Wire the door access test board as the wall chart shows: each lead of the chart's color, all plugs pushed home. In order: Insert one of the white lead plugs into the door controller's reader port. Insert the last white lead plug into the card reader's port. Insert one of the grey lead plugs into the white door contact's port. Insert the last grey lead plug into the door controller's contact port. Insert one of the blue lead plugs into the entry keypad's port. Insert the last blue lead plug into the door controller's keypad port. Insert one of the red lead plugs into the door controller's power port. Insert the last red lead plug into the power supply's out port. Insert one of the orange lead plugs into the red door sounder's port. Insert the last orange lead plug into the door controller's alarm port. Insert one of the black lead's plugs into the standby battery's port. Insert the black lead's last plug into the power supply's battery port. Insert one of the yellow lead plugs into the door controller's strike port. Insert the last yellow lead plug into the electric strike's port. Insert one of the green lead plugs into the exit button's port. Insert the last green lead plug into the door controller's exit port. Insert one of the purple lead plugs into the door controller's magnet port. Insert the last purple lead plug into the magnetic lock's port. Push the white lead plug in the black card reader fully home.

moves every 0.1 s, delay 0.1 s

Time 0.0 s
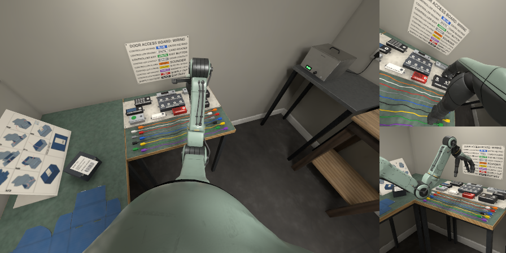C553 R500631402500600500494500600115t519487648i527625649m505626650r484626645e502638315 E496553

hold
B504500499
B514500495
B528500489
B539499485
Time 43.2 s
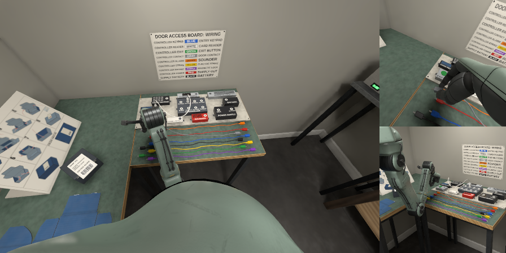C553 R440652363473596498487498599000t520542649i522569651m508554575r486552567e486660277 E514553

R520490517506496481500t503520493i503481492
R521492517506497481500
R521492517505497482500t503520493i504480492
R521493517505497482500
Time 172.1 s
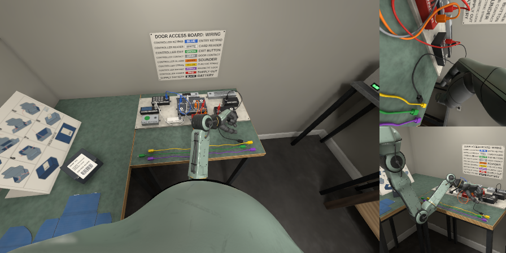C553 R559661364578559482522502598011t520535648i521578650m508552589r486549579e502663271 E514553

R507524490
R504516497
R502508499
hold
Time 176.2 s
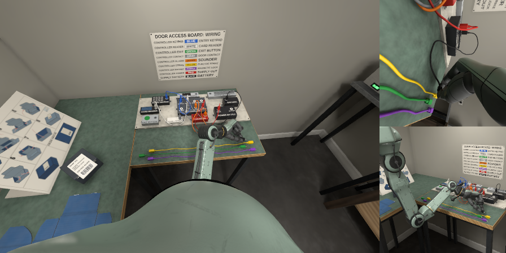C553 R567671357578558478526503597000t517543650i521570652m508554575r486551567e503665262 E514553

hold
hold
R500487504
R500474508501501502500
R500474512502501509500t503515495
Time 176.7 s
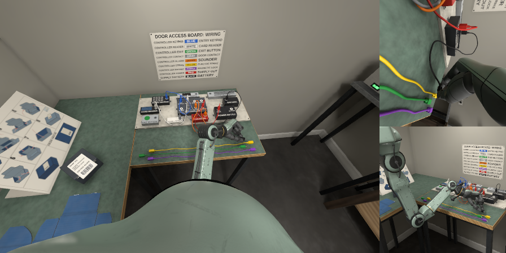C553 R567667358578558478526502597000t517543650i521570652m508554575r486551567e504665266 E514553

R501482514503500516500t502514496i502487496
R502485516504500518500t503516495i503485495
R503487517505500519500t503517495i503482494
R502489519505500519500t503519494i503481493
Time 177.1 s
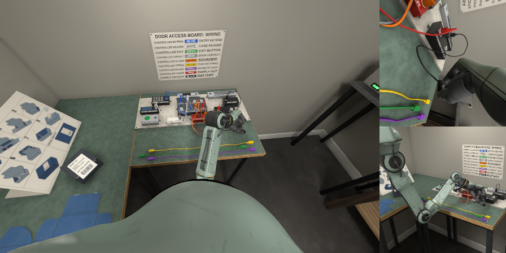C553 R567659365563576481525503597000t517543649i522570652m508554575r486551567e510660279 E514553

R502490519504501518500t504521493i503479492
R502491519504501518500t505523492i504477491
R503492519505500519500t505524492
R503493519505500519500i504477491
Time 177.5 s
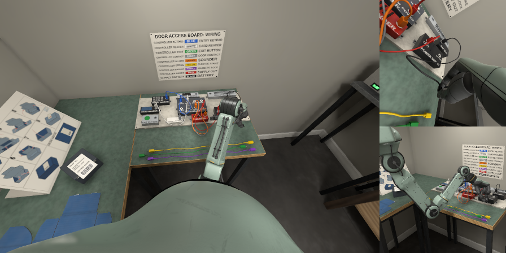C553 R567656373542590485525504597000t517543649i522570651m508554575r486551567e516655288 E514553

R503493519505500519500
R502493519505500518500
R502494519505501518500
R503494519505501519500
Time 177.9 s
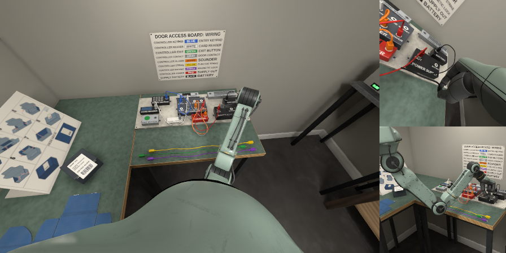C553 R567654382515599492524504597000t516544649i523569651m508554575r486551567e525649295 E514553

R503494519505500519500
R503495520505500518500
R503496520505501518500t507523492
R503496520505501518500
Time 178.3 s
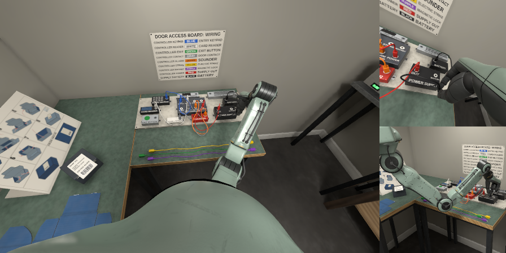C553 R567651392484599499523504597000t516544649i523569651m508554575r486551567e537640301 E514553

R503497519506500519500
R503499519506501519500
R502501520505501518500
R502504522505501516500t508524492
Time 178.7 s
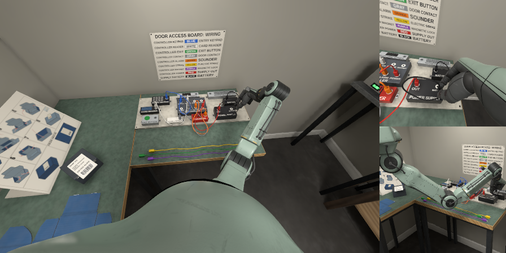C553 R567649399459591506523504597000t516544649i523569651m508554575r486551567e542636303 E514553

R501509521504501514500
R500516514502501508500
R500519508
R499515503t505523492
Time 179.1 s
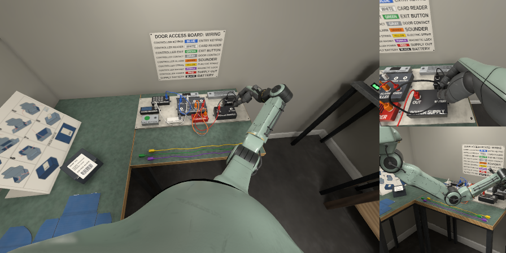C553 R566652408442581510522504597000t517544649i523569651m508554575r486551567e547630306 E514553

R499508501
Rt504520493i501479492
Rt504514496i500485495
R500500500501500500500t504512497i501487496
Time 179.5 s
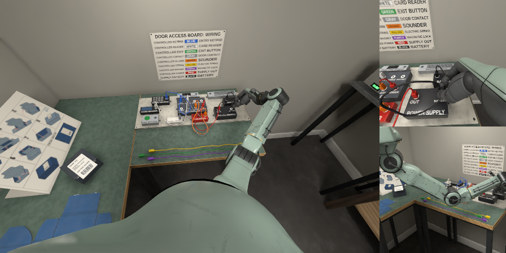C553 R566656409442581510523504597000t515543649i521569651m508554575r486551567e546631305 E514553

hold
hold
hold
hold
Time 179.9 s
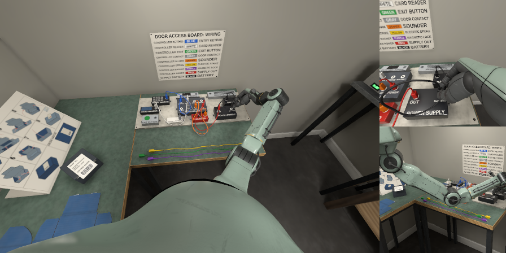C553 R566656409442581511523503597000t516543650i522570651m508554575r486551567e546631305 E514553

R500502501496500499500
R499504502493500499500t504514496
R499505502495500499500t504515495i502485495
R499506501t504514496i502486496
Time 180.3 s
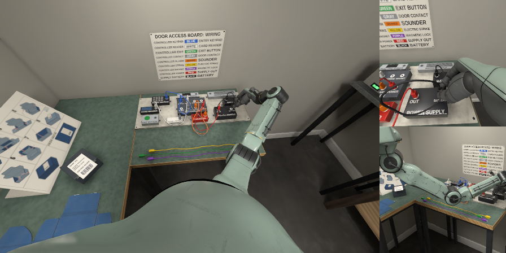C553 R566657409443582507523508597000t516543650i522570651m508554575r486551567e546629307 E514553

R499505500
R500504500t504515496i502485495
R500504500
R499504500t504517495i503483494
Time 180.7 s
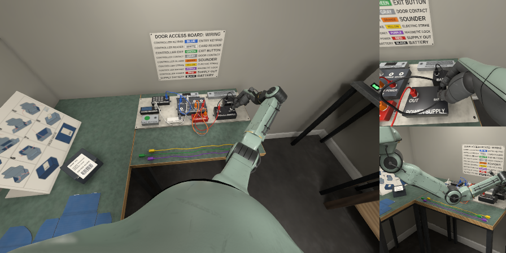C553 R566659410443582506523509597000t516543649i521569651m508554575r486551567e546629308 E514553

R499504500499500500500t504520494i503482493
Rt505522493i504480493
Rt505524492i504478492
Rt505526491i504476490
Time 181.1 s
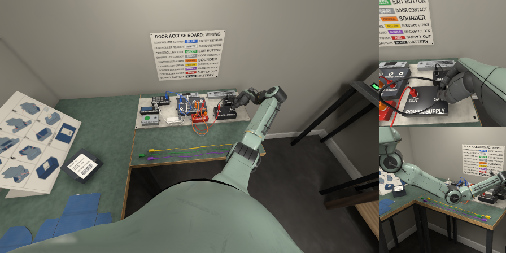C553 R566660409443582505523510597000t517543649i523569651m508554575r486551567e546629308 E514553

hold
Ri501476490
Rt505525491
hold
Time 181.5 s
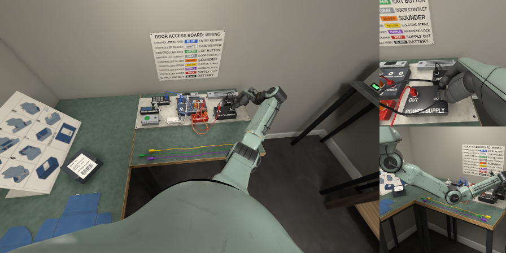C553 R566660409443582505523510597000t516543649i524568651m508554575r486551567e546629308 E514553

hold
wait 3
Rt506529490i505473489
R499505500t507533487i506469486
R499506500i506468486
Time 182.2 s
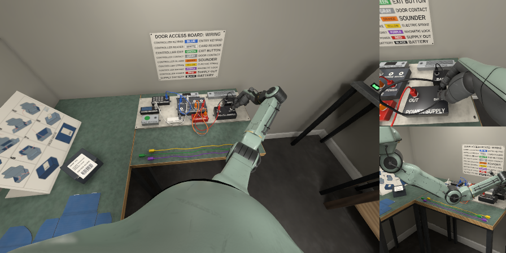C553 R566660409443582505523510597000t515543649i521569651m508554575r486551567e546629308 E514553

R499507500
R499508501
R498510501
R498512500
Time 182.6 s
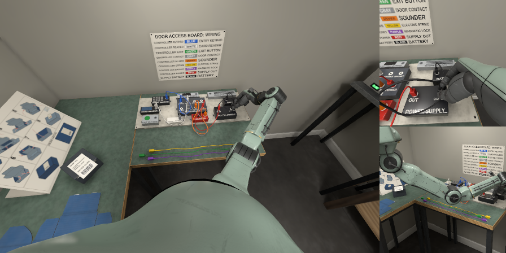C553 R566660410443582505523509597000t516543649i522568651m508554575r486551567e546629308 E514553

R498513500
R497512501
hold
R498509500
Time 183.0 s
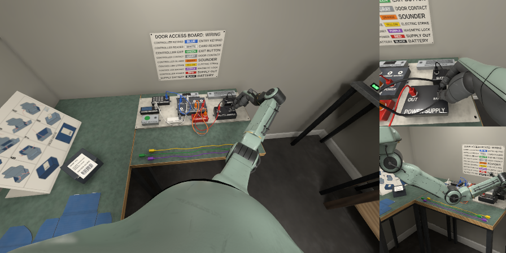C553 R566661410443582506523509597000t516543649i522568651m508554575r486551567e546629308 E514553

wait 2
R499505500t506524491i504478490m500500502r500499503
R500502500t504506497i500497497m500499508r500499506
R500501500t503493499i498508499m500500510r501496509
Rt502491499i496509499m500498510r501497508
Rt503491500i497509500m500500503r500499506
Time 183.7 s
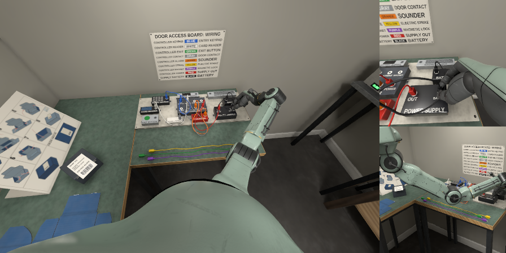C553 R566662409443582505523510597004t518540648i522572650m508553584r487548575e546629307 E514553

Rt501495500i498505500m500500503
Rt500499500i499501500m500500503
R501499500m500500502r500500501
R506491499m500500501
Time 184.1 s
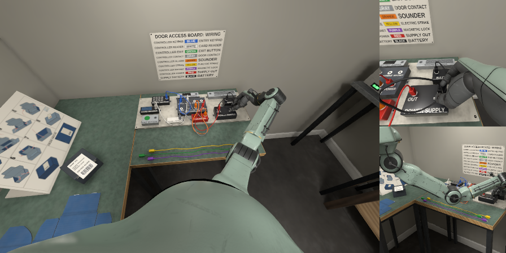C553 R566662409443582505523510597013t520534648i520579650m508552589r486548579e546629307 E514553

R511482498500500499500
R512476497500499493500m500500501
R509475494500497487500
R504478489499496484500
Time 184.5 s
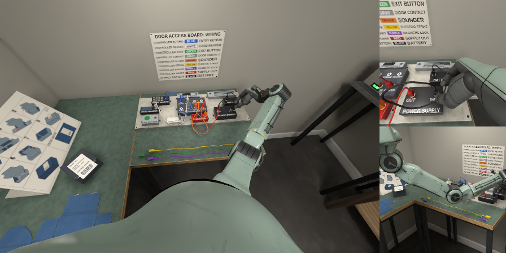C553 R571654408449586505522508597012t519534648i520578650m508552589r487548580e547627308 E514553

R499485483499496482500
R497493479499496481500
R497500476499496482500
R497504475498495482500
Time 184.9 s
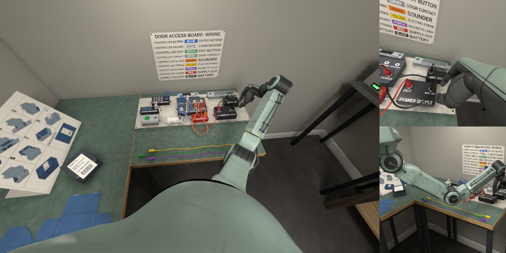C553 R572648400475597502519503598012t519534648i520578650m508552590r487548580e542634305 E514553

R497506475498495481500
R497507475499495481500
R497509474498496482500
R497509475498496482500
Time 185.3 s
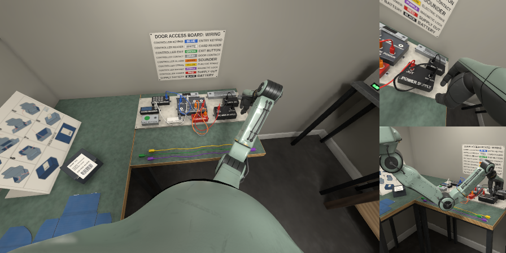C553 R572650390499600500514500599012t519534648i520578650m508552590r487548580e535642300 E514553

R497509476498495482500
R497510475498496481500
R497510475499496481500
R497509475499496481500
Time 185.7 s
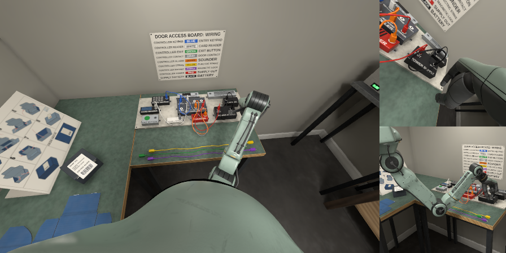C553 R572654378531595499507499600012t519534648i520578650m508552590r487548580e524654287 E514553

R497509475498496482500
R498510475498496482500
R498511475499496481500
R498511475499496481500
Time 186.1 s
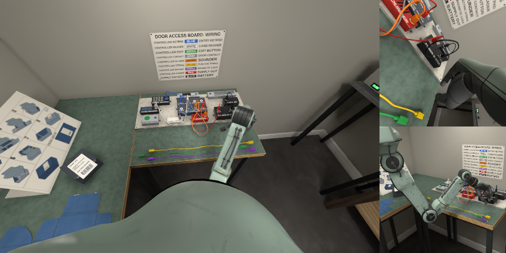C553 R572657368553585500501499600012t519534648i520578650m508552590r487548580e516660277 E514553

R498511475499496481500
R499512476499496482500
R500515479499497483500
R503520487499498489500
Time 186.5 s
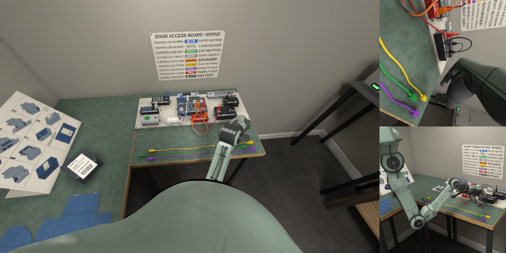C553 R573662356577564504494501600012t519534648i520578650m508552590r487548580e504667254 E514553

R505523494500499495500
R505517498
R502508500
R500502500
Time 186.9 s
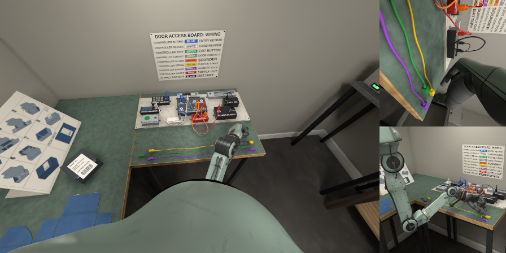C553 R574669353581558504493502600012t519534648i520578650m508552590r487548580e502667249 E514553

R500501500
hold
hold
R507505501499500499500i500499500
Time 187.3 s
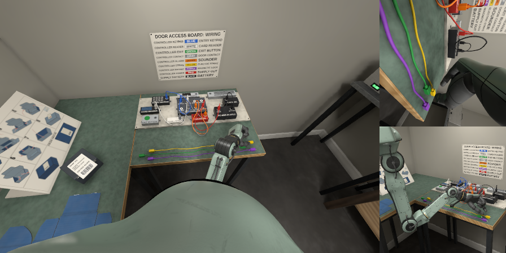C553 R575670353581558504493502600012t519534648i520578650m508552590r487548580e502667249 E514553

R514510501
R514512501t501506499i501493498m500500498r500500498
R510511501t500502500i500499500m499500500r500501500
R506510501t500503499i500497499m500500499
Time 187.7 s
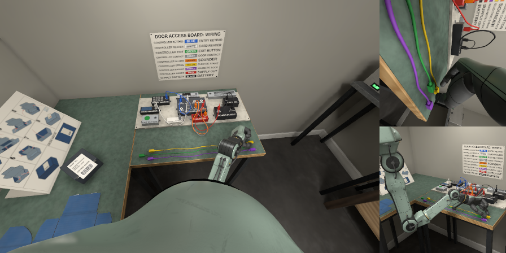C553 R580675354582558504493503600007t520537648i521574649m508552589r487548579e502667250 E514553

R503509500t500507498i501492498m500500497r500501497
R501505500500499500500t500498501i500502501m500500501r500499500
Rt500502500i500498500m500500501r500499499
Rt500503500i500497499m500500497r500500497
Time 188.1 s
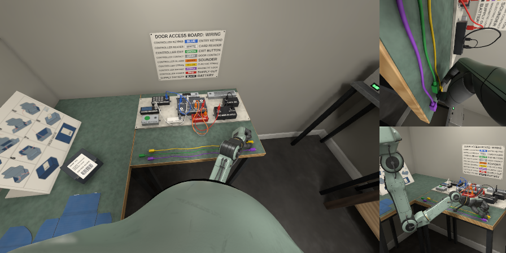C553 R581677354582557505492503600005t520538648i521572649m508552589r487548578e503667249 E514553

R500502500t500498501i500504501m500500501r500500501
Rt500497501i500503501
Rt500501500i500501500m500500503
Rt501510497i501493498m500500498r500501498
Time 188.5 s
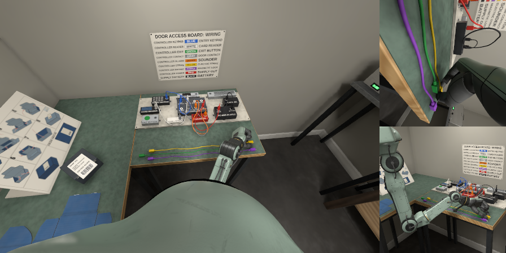C553 R581677354582557505492503600005t520538648i521573649m508552589r487548579e503667249 E514553

Rt501517495i502486496m500500496r500500496
Rt501515495i502485495
Ri502485495m500500496r500500497
Rt502513496m500500496r500500497
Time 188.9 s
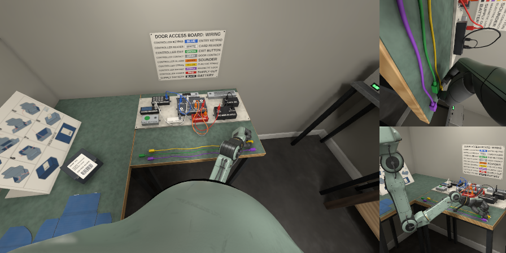C553 R581677354582557505492503600000t519544647i521571649m508552586r487548575e503667249 E514553

Rm500500496r500500497
Ri503485495m500500496r500501497
Ri503484495m500500496r500501497
hold
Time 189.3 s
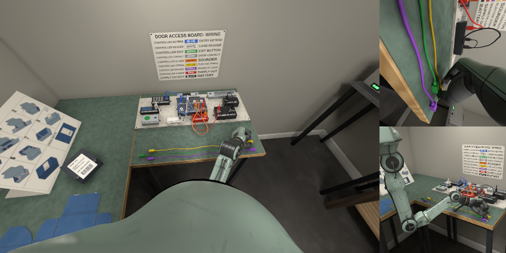C553 R581677354582557505492503600000t520544647i522571649m508553580r487549571e503667249 E514553

Rt502513496m500500497r500501497
R500502499
R500496499t502514495m500501498r500501498
R500490499
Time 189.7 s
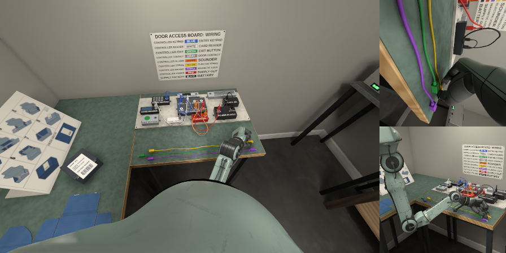C553 R581676354582557505492503600000t520544647i522571649m508553577r486550568e503667249 E514553

R500486500t502512497i501487496m500501499r500502499
R500487500t502506499i501492498m500501499
R500491500t501504499i500494498
R500496500
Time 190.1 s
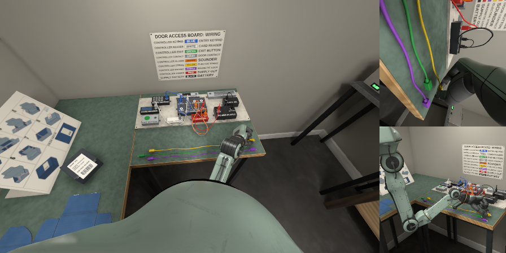C553 R581671354582557505492503600001t520542648i522571650m508554576r486552567e504667251 E514553

hold
Rt501507498
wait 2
R498490511500500501500
R497478522500500503500
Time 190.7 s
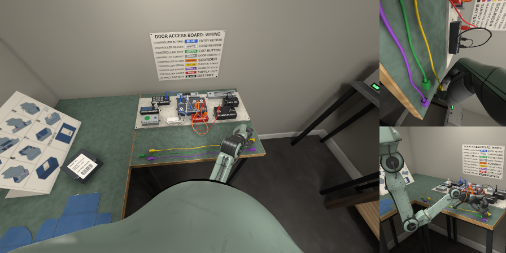C553 R580669356581558505492503600001t520542648i521571649m508554575r486552567e504667254 E514553

R495464523499500508500t501509498i501492498
R493455519499501514500t501507498i501494498
R488452519499501518500t501508498i501492498
R482454520498500519500t502510497i502489496
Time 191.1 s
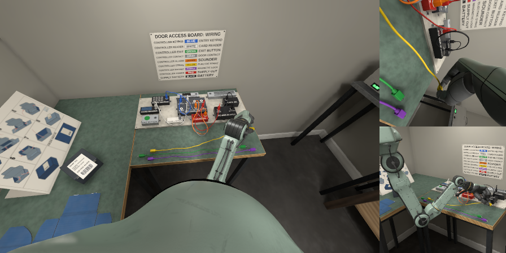C553 R576652365570572503492503600001t520543648i521571649m508554575r486552567e514661274 E514553

R477458523498500518500t502512497i502488496
R474462527499500518500t502514496i502486495
R471466529499500519500t502516495i502485495
R470470530498500519500i503484494
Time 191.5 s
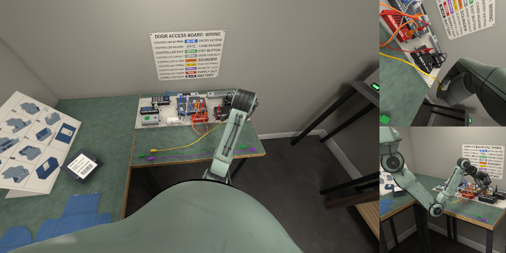C553 R566637375551586502491502600000t520543648i521570649m508554575r486552567e521653291 E514553

R468476532498500518500
R466481534499501518500
R465488534499501518500
R465493535500500518500
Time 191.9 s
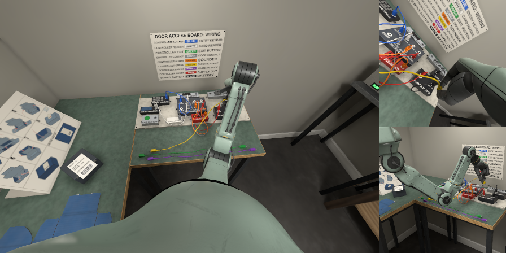C553 R548628391523597499492503600000t520543648i522570649m508554575r486552567e524637311 E514553

R465497536500500518500
R464499536500500518500
R464499536500500518500
R464500536500500518500
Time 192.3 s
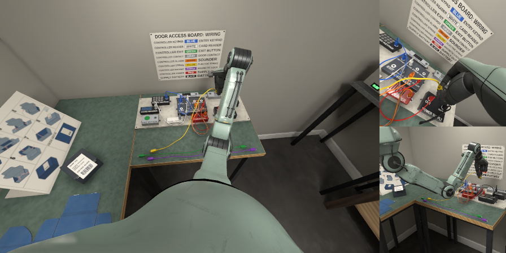C553 R532627407496600497491503600000t520543648i522570649m508554575r486552567e523628320 E514553

R465501535500500518500
R466505535500501518500
R467514533500501519500
R471526529500501519500t503516494
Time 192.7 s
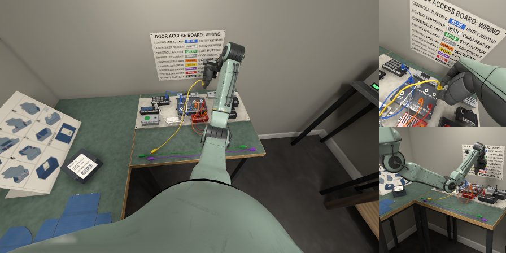C553 R515629422469595495491503600000t520543648i522570649m508554575r486552567e521621326 E514553

R482539521501501518500
R492548512501501517500
R498548505501501515500
R500543502501501511500
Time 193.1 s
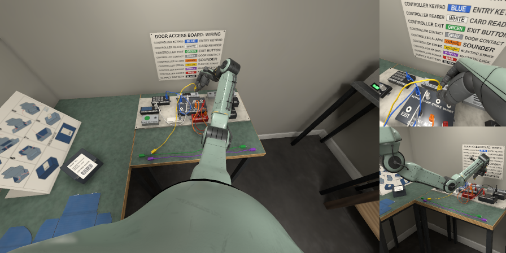C553 R508647429447584494490501599000t520543648i522570649m508554575r486552567e523624323 E514553

R500534501501501506500
R500525500
R501515500
R501507500t503513496i502487496
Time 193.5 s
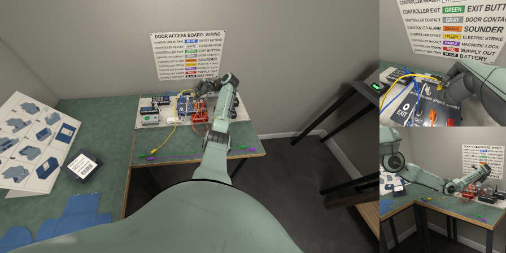C553 R508658429442581494491500600000t520543648i522570649m508554575r486552567e523626321 E514553

Rt502507498i500492498
Rt502505498i500494498
Rt501505499
hold
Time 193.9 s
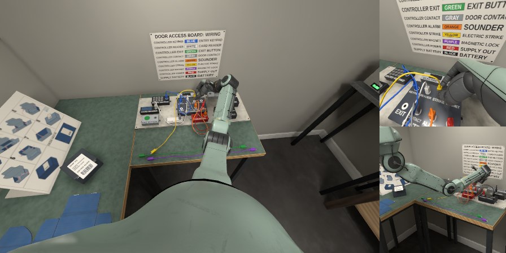C553 R508658429442581495491500600001t521542648i521571650m508554575r486552567e523627321 E514553

Rt501508498i501492498
R501503499503500502500t501511497i501490497
R502506498505500503500t502512497
R501507498t502513496i502487496
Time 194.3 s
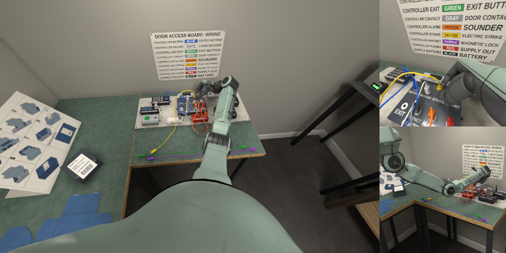C553 R509660429441580498491496599001t521543648i521571650m508554575r486552567e524629319 E514553

R500506500501500501500t502511496i502489496
R499504501t501511496
R499504500i502489496
R499504500t500514496i502486496
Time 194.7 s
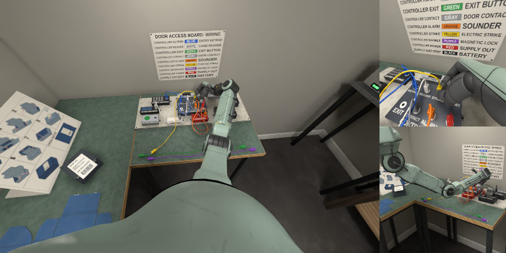C553 R509661429440580499491495599001t522543648i522570649m508554575r486552567e524629319 E514553

R499504500t501517495i503483494
R499505500t501520493i503480492
Rt501522492i504477491
R499506499t501525490i504475489
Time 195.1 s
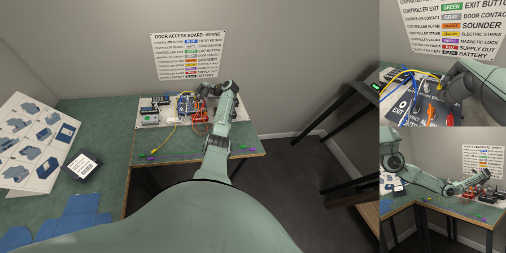C553 R509661429440580499491494599000t522543648i521570649m508554575r486552567e524629319 E514553

R498508500t502526490i505474489
R498509500
R498511499t501526490
R497513499
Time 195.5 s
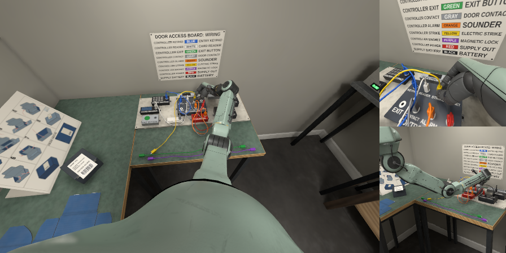C553 R509662429440580499491494599000t522544648i521570649m508554575r486552567e524629319 E514553

R497514500
hold
hold
R499506500t500522492i504478491
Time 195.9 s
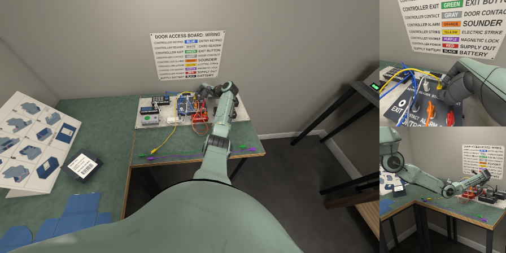C553 R508663430440580499491494599000t522544648i522570649m508554575r486552567e524630319 E514553

R500502500t500509497i502490497
Rt500499500i500499500
Ri500501500
R499502500
